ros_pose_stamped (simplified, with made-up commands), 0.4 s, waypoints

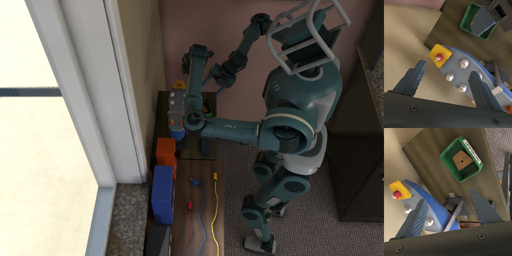R 403 -106 185, 48 13 -87, -87 -1 -49, 67. L 497 -74 257, 28 -19 -94, -61 72 -33, 70. Base. Camera 91 1076 1529, 19 -57 -80, -95 -31 -1
right_pose: {position: {x: 0.4028, y: -0.1065, z: 0.1848}, orientation: {x: -0.698, y: 0.668, z: -0.132, w: 0.222}}
right_gripper: {position: 0.0670}
left_pose: {position: {x: 0.4975, y: -0.0739, z: 0.2570}, orientation: {x: -0.345, y: 0.922, z: -0.143, w: 0.101}}
left_gripper: {position: 0.0703}
base: {forward: 0.0000, left: 0.0000, turn_left: 0.000}

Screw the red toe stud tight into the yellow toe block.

finished: true
